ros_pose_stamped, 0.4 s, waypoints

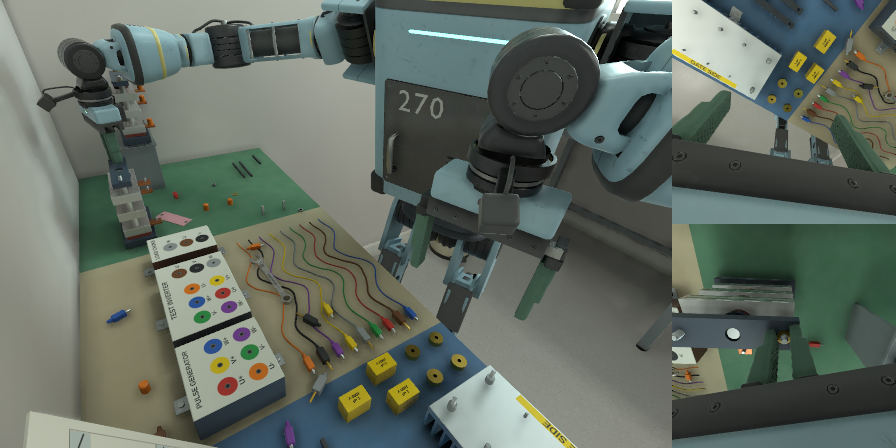R 437 -633 180, 0 0 -100, -9 -100 0, 14. L 393 180 268, 0 0 -100, 0 -100 0, 110. Base. Camera 712 235 529, -66 -50 -56, -63 78 4
right_pose: {position: {x: 0.4370, y: -0.6332, z: 0.1800}, orientation: {x: 0.999, y: -0.043, z: 0.000, w: 0.001}}
right_gripper: {position: 0.0143}
left_pose: {position: {x: 0.3930, y: 0.1798, z: 0.2678}, orientation: {x: 1.000, y: 0.000, z: 0.000, w: 0.000}}
left_gripper: {position: 0.1100}
base: {forward: 0.0000, left: 0.0000, turn_left: 0.000}

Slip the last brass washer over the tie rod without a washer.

right_pose: {position: {x: 0.4359, y: -0.6327, z: 0.1840}, orientation: {x: 0.999, y: -0.043, z: 0.000, w: 0.001}}
right_gripper: {position: 0.0287}
left_pose: {position: {x: 0.3931, y: 0.1797, z: 0.2678}, orientation: {x: 1.000, y: 0.000, z: 0.000, w: 0.000}}
